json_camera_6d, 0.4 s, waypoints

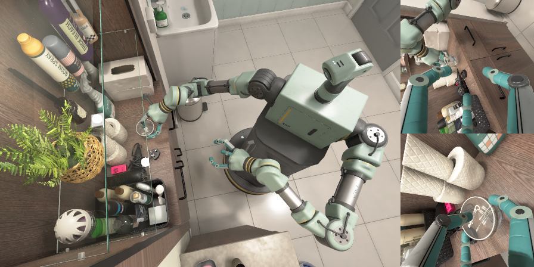R -264 -34 974, -72 50 48, 58 5 82, 59, tips 0 3 142, 50 24 148, -49 24 148. L 74 76 893, -69 -25 68, 67 13 73, 67, tips 0 41 147, 36 -21 147, -36 -21 147. Camera 1912, -1 -35 -94
{"right": {"position": [-0.264, -0.034, 0.974], "rotation": [-0.389, -0.862, 0.326, 0.575, 0.049, 0.817], "gripper": 0.059, "thumb": [0.000, 0.003, 0.142], "index": [0.050, 0.024, 0.148], "middle": [-0.049, 0.024, 0.148]}, "left": {"position": [0.074, 0.076, 0.893], "rotation": [0.270, -0.960, -0.080, 0.668, 0.127, 0.733], "gripper": 0.067, "thumb": [0.000, 0.041, 0.147], "index": [0.036, -0.021, 0.147], "middle": [-0.036, -0.021, 0.147]}}

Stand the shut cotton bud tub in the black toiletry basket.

{"right": {"position": [-0.177, 0.055, 0.864], "rotation": [-0.679, -0.721, 0.136, 0.375, -0.182, 0.909], "gripper": 0.044, "thumb": [0.000, 0.003, 0.142], "index": [0.033, 0.021, 0.147], "middle": [-0.033, 0.022, 0.147]}, "left": {"position": [0.074, 0.076, 0.893], "rotation": [0.270, -0.960, -0.080, 0.668, 0.127, 0.733], "gripper": 0.067, "thumb": [0.000, 0.042, 0.146], "index": [0.036, -0.021, 0.147], "middle": [-0.036, -0.021, 0.147]}}
